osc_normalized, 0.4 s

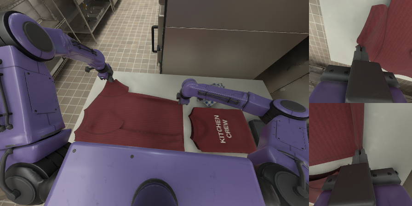R 474 -147 38, 15 0 -99, 99 1 15, 5. L 578 360 95, 15 0 -99, -99 -1 -15, 4. Base. Head 5 62. Camera 115 6 673, 47 4 -88, 9 -100 0

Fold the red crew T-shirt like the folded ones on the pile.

[-0.079, 0.000, 0.056, -0.007, -0.129, -0.001, 0.90, -0.265, -0.001, 0.199, 0.003, -0.134, -0.001, 0.91, 0.000, 0.000, 0.000, 0.000, 0.000]
